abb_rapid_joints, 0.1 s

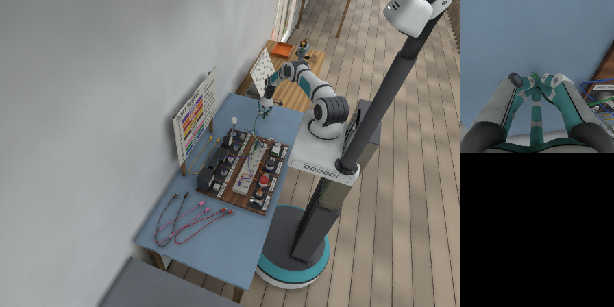R joints 55 89 50 8 47 -104, 442 -496 860, 3 15 -99, 73 67 12, 9, tips 0 -11 145, 10 -3 145, 9 9 145, -9 10 146, -10 -3 145. Torso joints 954. Base. Camera 141 1031 2196, 22 -62 -76, -93 -37 4
MoveAbsJ [54.9,89.1,49.6,8.2,47.5,-103.7], vmax, fine, tool0;
g_MoveTo 8.8;
Set_thumb [0.0,-11.0,145.0];
Set_index [10.2,-3.3,144.8];
Set_middle [9.0,9.3,145.3];
Set_ring [-9.2,9.6,145.9];
Set_little [-10.0,-3.1,144.9];
Set_torso [953.9];
Set_base [0.0,0.0,0.0];

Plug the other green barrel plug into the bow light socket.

MoveAbsJ [61.2,90.2,51.0,28.4,48.5,-118.4], vmax, fine, tool0;
g_MoveTo 0.0;
Set_thumb [0.0,-9.2,144.3];
Set_index [5.6,-1.6,142.1];
Set_middle [4.1,5.5,141.9];
Set_ring [-3.7,5.2,142.6];
Set_little [-5.4,-1.2,142.1];
